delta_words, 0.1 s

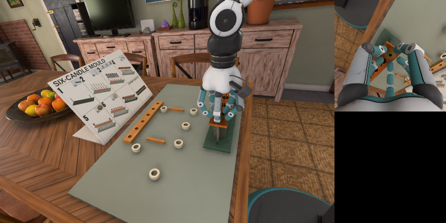R 121 301 407, 0 100 0, -76 0 64, 35, tips 0 -26 147, 24 -8 146, 15 21 146, -15 21 146, -24 -8 146. Base. Camera 455, -7 56 83, 99 12 0

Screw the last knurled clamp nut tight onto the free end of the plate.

R near 1 ccw 26 open 1t500500500i500500500m500500500r500500500l500500500 B500500500
